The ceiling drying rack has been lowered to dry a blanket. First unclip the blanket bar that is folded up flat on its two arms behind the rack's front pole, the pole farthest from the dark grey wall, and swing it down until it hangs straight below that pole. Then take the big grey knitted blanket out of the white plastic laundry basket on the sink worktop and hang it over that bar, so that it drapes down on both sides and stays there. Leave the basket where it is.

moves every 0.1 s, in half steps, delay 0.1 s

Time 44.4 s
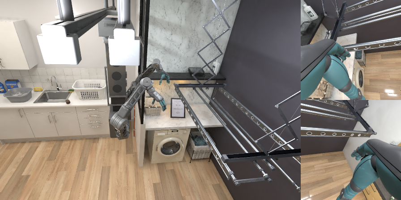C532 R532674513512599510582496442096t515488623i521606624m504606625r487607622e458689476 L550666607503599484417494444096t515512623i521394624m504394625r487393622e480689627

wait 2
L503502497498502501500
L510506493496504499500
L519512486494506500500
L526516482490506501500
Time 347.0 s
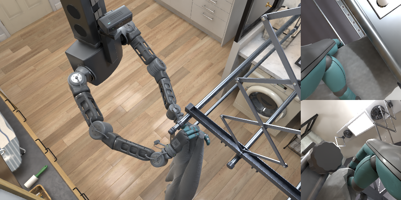C559 R541774372585517550515402509008t514524624i521547625m504547625r489542619e423804386 L542814370493499400400500507096t515537606i521370607m504370608r488369605e497824506

L499500474500500500500
hold
hold
Lt500496504i500506505m500505505r500505504
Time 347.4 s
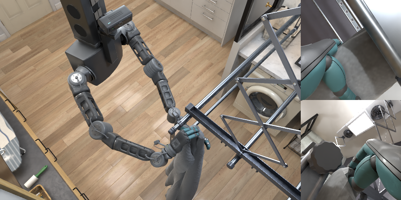C559 R541774372585518550515402509008t514524624i521547625m504547625r489542619e423803386 L542814364492499400400500508096t515537606i521370607m504370608r488369604e491817498

Lt500495505
Li500506505m500505504r500505504
Lt500496503i500506504m500506504r500504504
Li500506504m500505504r500504504
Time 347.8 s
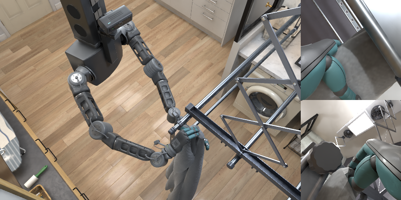C559 R541774372585518550515402509008t514524624i521547625m504547625r489542619e423803386 L542814364492500400400500508096t515532611i521377613m504375613r488375609e491817498

Lt500497502i500505504m500505504r500505504
Lt500497502i500504503m500505504r500506504
Lt500497502i500504503m500505503r500506504
Lt500497502i500505503m500505503r500505504
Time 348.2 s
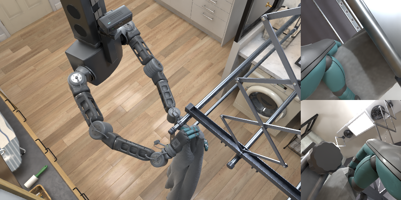C559 R541774372585518550515402509008t514524624i521547625m504547625r489542619e423803386 L542814364492500400400500508096t515528614i521383617m504382619r488381614e491817498

Lt500496502i500505503m500505503r500505503
Lt500495503i500505503m500505503r500506503
Lt500495503i500504503m500505503r500506503
Lt500495503i500505503m500505503
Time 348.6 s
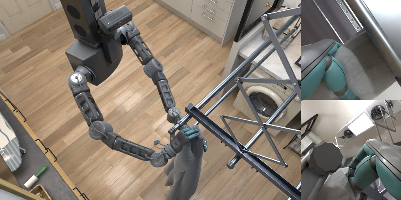C559 R541774372585518550515402509008t514524624i521547625m504547625r489542619e423803386 L542814364492500400400500508096t515523617i521388621m504388622r488388618e492817498

Lt500496502i500506503m500505502r500504502
Lt500496502i500507503m500505501r500504502
Lt500495503m500505501r500504501
Li500505502m500506501r500504501
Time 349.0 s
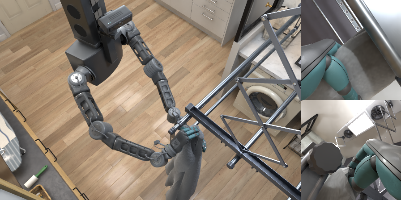C559 R541774372585518550515402509008t514524624i521547625m504547625r489542619e423803386 L542814364492500400400500508096t515518620i521394624m504395625r488393621e492817498

Lt501495503m500506500r500506500
Lt501494502i500501500m500505500r500506500
Lt500494502i500499500m500505500r500505500
Lm500505500r500505500
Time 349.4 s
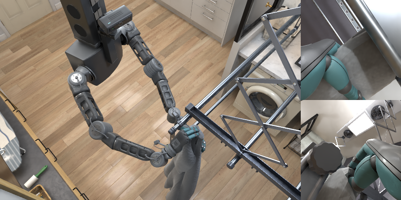C559 R541774372585518550515402509008t514524624i521547625m504547625r489542619e423803386 L542814364492500400400500508096t515512623i521398625m504402625r488400621e492817498

Lt500490501m500505500r500506500
Lm500505500r500505500
Lt500492501m500505500r500506500
Lt500493501m500505500r500506500
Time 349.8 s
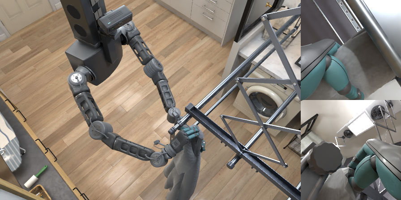C559 R541774372585518550515402509008t514524624i521547625m504547625r489542619e423803386 L542814364492500400400500508086t515503624i521396625m504408625r488406621e492817498

Lt500493500m500505500r500505500
Lm500505500r500505500
Lt500495500m500505500r500505500
Lt500494500m500505500r500505500
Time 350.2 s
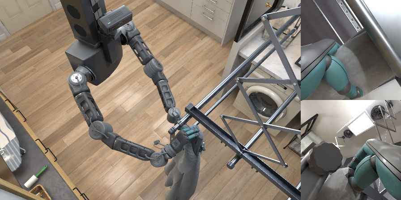C559 R541774372585518550515402509008t514524624i521547625m504547625r489542619e423803386 L542814364492500400400500508077t515497624i521397625m504414625r488413621e492817498

Lt500494500m500505500r500505500
Lt500495500m500505500r500505500
Lt500495500m500505500r500505500
Lt501495500m500505500r500505500
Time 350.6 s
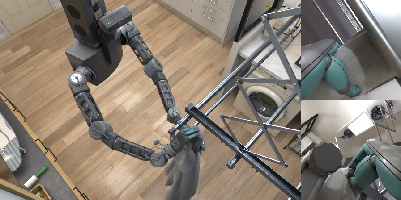C559 R541774372585518550515402509008t514524624i521547625m504547625r489542619e423803386 L542814364492500400400500508069t514492624i521397625m504420625r488418621e492817498

Lt501495500m500505500r500505500
Lt500495500m500505500r500505500
Lm500505500r500505500
Lt500500501m500505500r500505500
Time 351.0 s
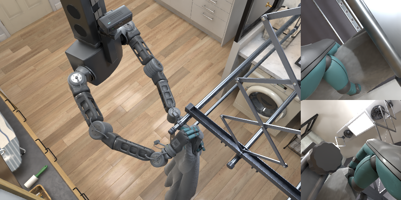C559 R541774372585518550515402509008t514524624i521547625m504547625r489542619e423803386 L542814364492500400400500508062t515488624i521397625m504426625r487424622e492817498

Lm500505500r500505500
Lt500501500m500505500r500505500
Lt500501500m500505500r500505500
Lm500506500r500505500
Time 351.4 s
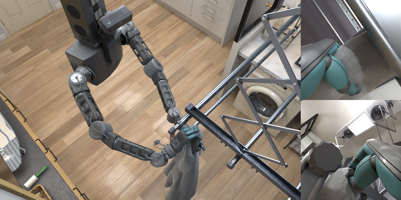C559 R541774372585518550515402509008t514524624i521547625m504547625r489542619e423803386 L542814364492500400400500508061t515490625i521397625m504431626r487429622e492817498

Lm500506500r500506500
Lm500506500r500506500
Lt501500500m500506500r500506500
Lm500506500r500506500
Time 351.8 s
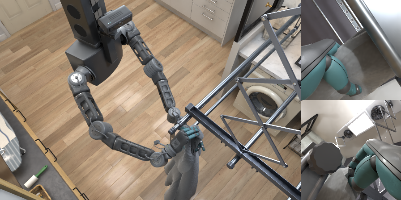C559 R541774372585518550515402509008t514524624i521547625m504547625r489542619e423803386 L542814364492500400400500508059t515491625i521397625m504438626r487434622e492817498

Lm500507499r500507499
Lt500499500m500507499r500507499
Lm500507499r501507499
Lm500506500r501506500
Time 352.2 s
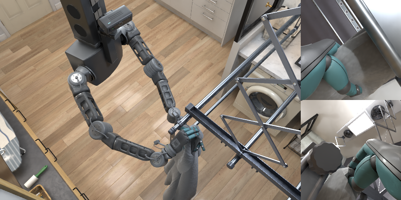C559 R541774372585518550515402509008t514524624i521547625m504547625r489542619e423803386 L542814364492500400400500508057t515493624i521397625m504444626r487441622e492817498

Lm500507499r500506500
Lm500507499r500506500
Lt500490500i500504501m500504498r500490500
Lt502471496i500515503m501508495r501483499
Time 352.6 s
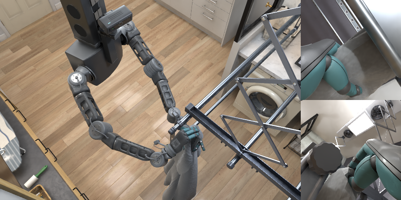C559 R541774372585518550515402509008t514524624i521547625m504547625r489542619e423803386 L542814364492500400400500508055t515493624i521397625m504449626r487446623e492817498

Lt503455488i500525503m502513492
R502494501 Lt504455484i500525500m502517492r500496499
R499500497 Lt504463485i500517497m503517492r500507498
R498508495 Lt505460483i500517493r500507498
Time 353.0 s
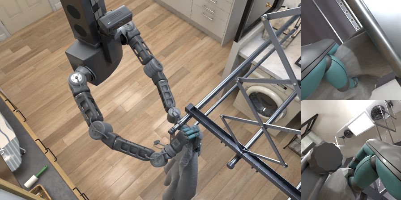C559 R541774372585518550515402509008t514524624i521547625m504547625r489542619e423804386 L542814364492500400400500508020t515472622i520427629m502448626r487431622e492817498

R496514494 Lt505456479i500516492m503519490r501505499
R498516495 L501494496i500510495r500503500
R498512495 Li500506497
Lr500503500
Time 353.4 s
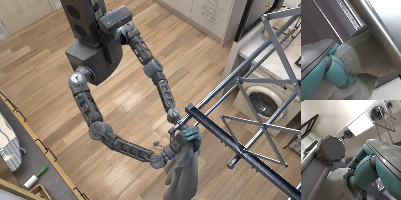C559 R540777371585517551514401509006t514525624i521547624m504547625r489542619e422805386 L542815364493500400400500507012t515467623i520437623m503444628r488438620e491817498

Lm502523488r500503499
Lr500503499
Lr500503499
Lm502523488
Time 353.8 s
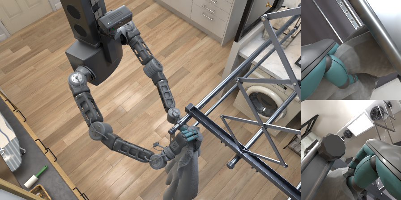C559 R540778371585517551514401508006t514525624i521546624m504547625r489542619e422806386 L542815364492499400400500508012t515467623i520436623m504444628r488440620e491817498

hold
hold
hold
hold
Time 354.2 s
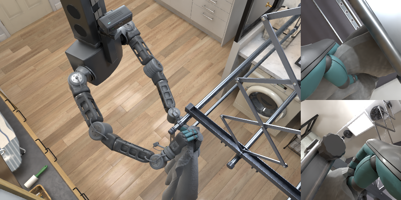C559 R540778371585517551514401508006t514525624i521546624m504547625r489542619e422806386 L542815364492499400400500508012t515467623i520436623m503444628r487440620e491817498

hold
hold
hold
hold
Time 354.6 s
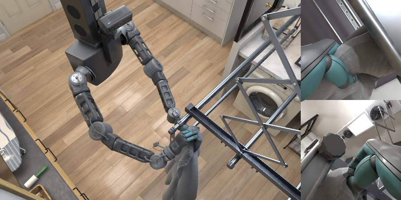C559 R540778371585517551514401508006t514525624i521546624m504547625r489542619e422806386 L542815364492499400400500508012t515467623i520436623m503444628r487440620e491817498

hold
hold
hold
hold
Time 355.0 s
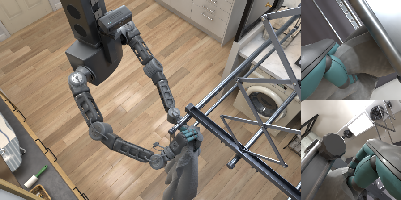C559 R540778371585517551514401508006t514525624i521546624m504547625r489542619e422806386 L542815365492499400400500508012t515467623i520436623m503444628r487440620e491817498

hold
hold
hold
hold
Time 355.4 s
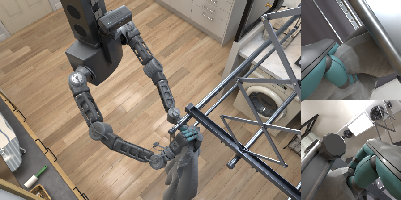C559 R540778371585517551514401508006t514525624i521546624m504547625r489542619e422806386 L542814364492499400400500508012t515467623i520436623m503444628r487440620e491817498

hold
hold
hold
hold
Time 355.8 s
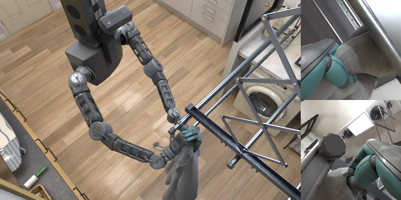C559 R540778371585517551514401508006t514525624i521546624m504547625r489542619e422806386 L542814364492499400400500508012t515467623i520436623m503444628r487440620e491817498

hold
hold
hold
hold
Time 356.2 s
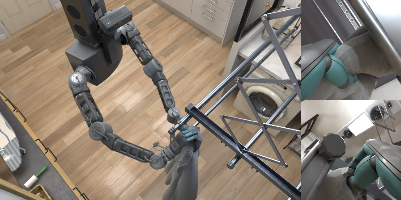C559 R540778371585517551514401508006t514525624i521546624m504547625r489542619e422806386 L542814364492499400400500508012t515467623i520436623m503444628r487440620e491817498

hold
hold
hold
hold
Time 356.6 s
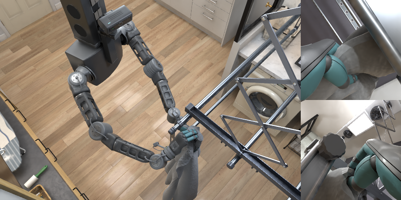C559 R540778371585517551514401508006t514525624i521546624m504547625r489542619e422806386 L542815364492499400400500508012t515467623i520436623m503444628r487440620e491817498

hold
hold
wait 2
R501492498501500498500
hold
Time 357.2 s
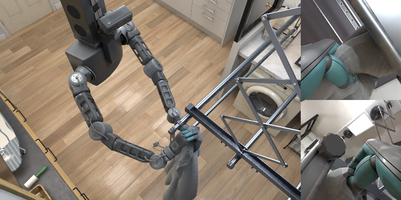C559 R540778371585517551514401508006t514525624i521546624m504547625r489542619e422806386 L542814364492499400400500508012t515467623i520436623m503444628r487440620e491817498

hold
hold
hold
R502502501500500500500t506543481i497479488m501490493r499503501
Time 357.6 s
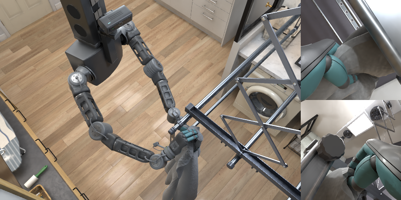C559 R540778371585516551514401508006t514525624i521546624m504547625r489542619e422805386 L542814364492499400400500508012t515467623i520436623m503444628r487440620e491817498

Rt503523494i500501499m500509500r498514504
R501500498t501493501i500530503m499530502r498538504
Rt501477501i500543501m500540501r497542502 Lr501503500
R501496498t501472500i499536498m500531499r500529499
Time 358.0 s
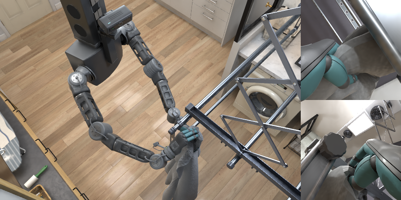C559 R540778371585517551515401508015t514528624i522557626m504559626r487559623e422806386 L542815364492499400400500508012t515467623i520436623m503444628r487440620e491817498

Rt501477498i499517497r502514498
Rt501486498i500503499m500504499r502505499 Lr500504499
Rt500498499i500499500
R496500494497500501500t500494501i500510501m500511500r500512500
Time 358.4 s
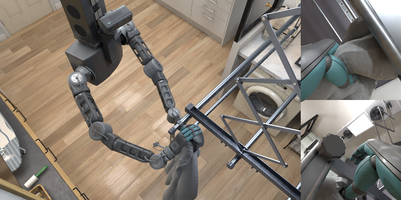C559 R540778371585516551514401508077t516498623i521591625m504590626r487589622e422806386 L542815365493499400400500507012t515467623i520436623m503444628r488441621e491817499

R483498488496502505500t500491500i500513500m500517500r500516500 Lr500504499
R466494475495502507500t500491499i500510499
R448492462495502507500i500505498r500507499
R434490451495504509500i500503499 L508494503r501504499
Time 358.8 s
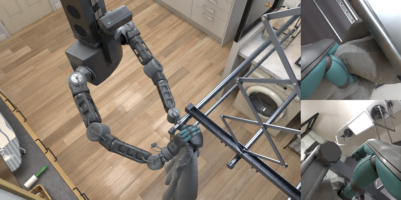C559 R538778370585519550516402510096t515490624i521602625m504603626r487603622e418805384 L542815365492498400400500508012t515467623i520436623m503444628r487442621e491817499

R424490444495508509500 L516492516503498499500
R419490440497512509500 L529490533503494499500e547510540
R414492438497516508500 L537490551503492497500e567506557
R410494436495522509500 L542490566503492497500r500504498e576502573
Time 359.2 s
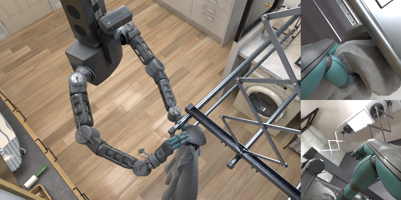C559 R524777360585526545523403512096t515488623i521605624m504607626r487607621e404803378 L543814367494499400400500506012t515466623i520436623m503444628r488442621e496820503

R408500442494528511500 L542490574503492497500e566512576
R410506449496532511500 L534488578503492497500e547532576
R416510462497534514500 L524486583503492497500r501504499e529550574
R425514473497534514500 L514478588503492497500e521552578
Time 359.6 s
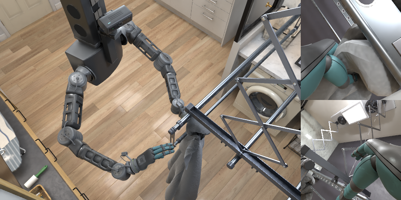C559 R506777347590533529531406510096t515488623i521606624m504607626r487607621e381801375 L552814381500499400400502500011t515466623i520435623m503444629r487442620e508824518

R431518486499534515500 L506478591501492496500e524540583
R434526496499534515500 L497478592501494496500e525530585
R435530505499534515500 L491482592501494498500r500505498e509538582
R435536515499534515500 L485480590501494498500i501509497e497546575
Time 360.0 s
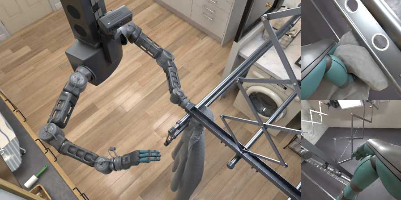C559 R489781341590543504543410501096t515488623i521606624m504607626r487607621e358796379 L555812402507500400400504493011t515465623i520435623m503444629r488442621e512834534

R440540526501532515500 L483476585499496497500e497536573
R445544529501528515500 L485472578498498495500e503520569
R458534528502522511500 L488474557e507506553
R471526522502514507500 L489480536e506502536
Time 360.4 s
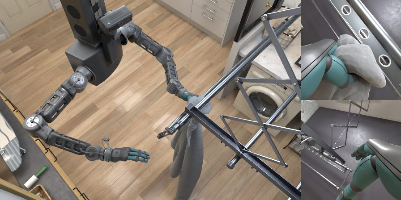C559 R476790345583553484552415490096t515488623i521606624m504607626r487607621e341788387 L552810419510499401401506490011t515465623i520435623m503444629r487442621e511842549

R481520519502510505500 L491482525501500498500e506500525
R479522516502510507500 L493484525e504498525
R481520519500510506500 L493486527498500499500r501506498e503498527
R483520517501510504500 L493488527e503498529
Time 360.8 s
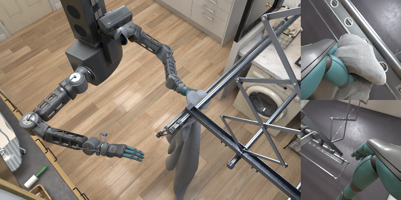C559 R470795349579557477555418483096t515488623i521606624m504607626r487607621e334793392 L551808426511498401401507489011t515465623i520435623m503443629r487441621e511843555

R475532527502514507500 L489486538499500497500e505498540
R460552541504520512500 L485474560498502495500e501502558
R453574555505524515500 L481462578496502494500r501508497e491512567
R460586558505524515500 L482450581496504494500e492506569
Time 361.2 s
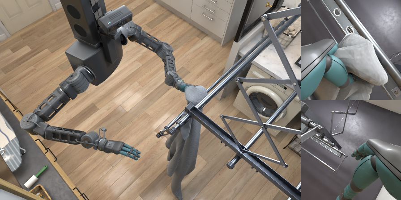C559 R464803354573562470557421476096t515488623i521606624m504607626r487607621e329804398 L549806434510494401401509490011t516465623i520435623m503443629r487440623e511844562

R474592556504520512500 L484440575494506492500e501490568
R486596552505514510500 L489434568493506489500e511476565
R497600550505510510500e495532521 L491426561493508489500t505462479e517468561
R505602546505508510500e501510504 L495420557493508489500e518462557
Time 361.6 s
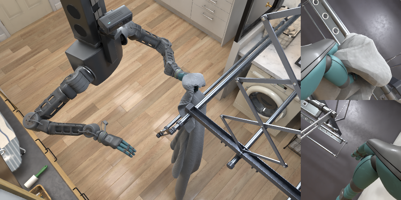C559 R457821365562569463559427465096t515488623i521606624m504607626r487607621e324817407 L546795448506487401401515492011t516465623i520435623m503443629r487439623e509844574

R509604546506506508500e506494489 L495416557493510489500e514468551
R512604544504504508500e516460461 L494414559493510489500e509472546
R511604542504504508500e540414423 L494414559493510489500e510464550
R513602543504504508500e572392398 L492410559492510487500e515450558
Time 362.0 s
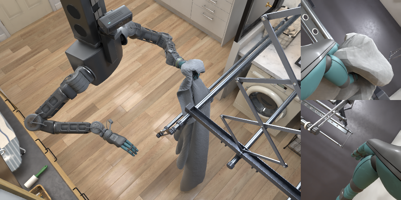C559 R458840373557573462561432460096t515488623i521606624m504607626r487607621e325816405 L545782458500481402402522496011t516465623i520435623m503443629r487440622e511840583

R513602547504504506500 L493410561495510485500
R515602548504504506500 L493408563495510485500
R513590543504504506500 L492410565496512488500
R512570532504504506500e596496456 L491410567496512488500e500446559
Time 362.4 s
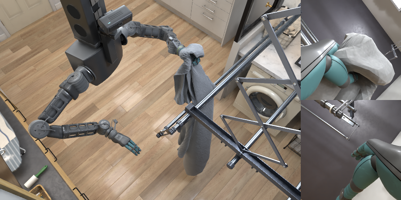C559 R460864384552577463563436456096t515488623i521606624m504607626r487607621e344798385 L544763471491476403405532501011t517465623i520435623m503444629r487442622e513831593

R507544522 L489412573495512485500e493444568
R503522510 L484418575495512483500
L482426581495514483500
L478430586496514482500
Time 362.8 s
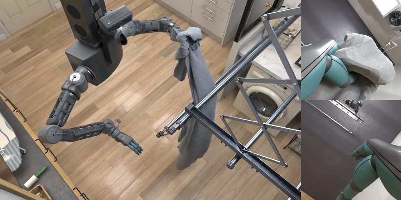C559 R461874388549579463564439454096t515488623i521606624m504607626r487607621e358799379 L541747485481473406409541507010t518465623i520435623m503444629r487443621e512820605

L473442588498514482500
L470456585498514482500
L469470580500514483500
L470484572500512483500r501505498
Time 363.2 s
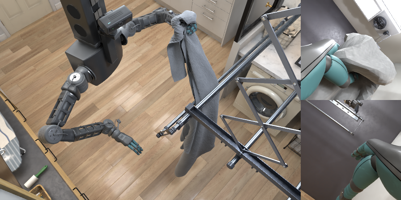C559 R461874388549579463564439454096t515488623i521606624m504607626r487607621e358798379 L536737500470474408415551513010t518465623i520436623m503445628r487444621e504812618

L470494566500510483500
L471504564500510483500t503461478
L467522569500512481500
L462542571500512477500
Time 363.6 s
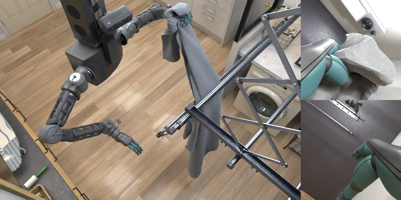C559 R461874388549579463564439454096t515488623i521606624m504607626r487607621e358798379 L528736515460477411424562519010t519465623i520436622m503445628r488444621e494813626

L461560569500510475500
L463572561502510475500
L467580556502510477500
L469586553502510477500
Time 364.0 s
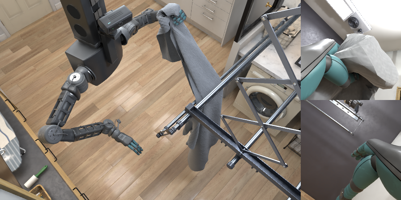C559 R461874388549579463564439454096t515488623i521606624m504607626r487607621e358798379 L519748527450484415437574523010t520465623i520436622m503446628r488444621e482826629

L470592549502508477500
L472596543504508476500
L476602538504508478500
L479606535504508478500
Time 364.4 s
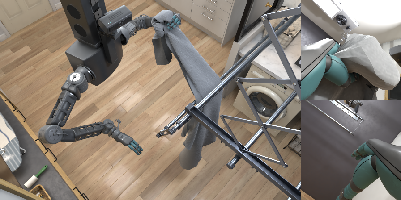C559 R461874388549579463564439454096t515488623i521606624m504607626r487607621e358798379 L513764535445491417449582526009t520465623i520436622m503446628r488444621e469838627

L483610530503506480500
L484610526504506478500
L486612523505506479500
L488614521505506479500
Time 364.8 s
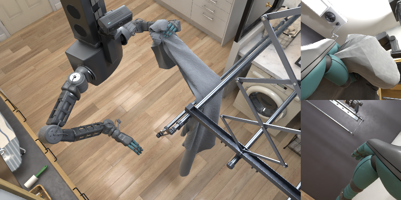C559 R461874388549579463564439454096t515488623i521606624m504607626r487607621e358798379 L508788541440502420465589528009t521465623i520436622m503446628r488445621e458844625

L490614516505504479500
L492616510506504477500
L497616501507504475500e496514486
L502616494509504475500e507516486
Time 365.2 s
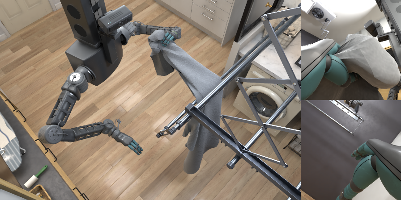C559 R461874388549579463564439454096t515488623i521606624m504607626r487607621e358798379 L506811543439514422481593531009t522465623i520436622m503446628r488445621e454847623

L507614487509504474500e514514486
L508614484510502472500
L509612480510502472500
L508614477512502472500
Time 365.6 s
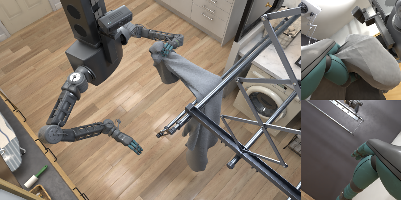C559 R461874388549579463564439454096t515488623i521606624m504607626r487607621e358798379 L507831541441527424497594535008t522464623i520436622m503446628r488445621e457851619

R499500502 L509614475512502472500e521516478
L506612477511502474500
L505594480509502480500
L502572488510502484500
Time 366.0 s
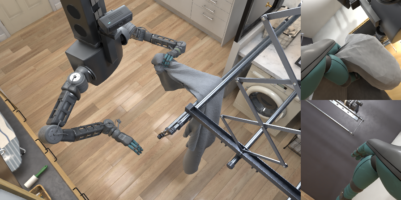C559 R462874388549579463564439454096t515488623i521606624m504607626r487607621e358798379 L510856535448544427519590540008t523464623i520437622m503446628r488445621e462854614

L497544497
L493522502
L492512506504500501500
hold
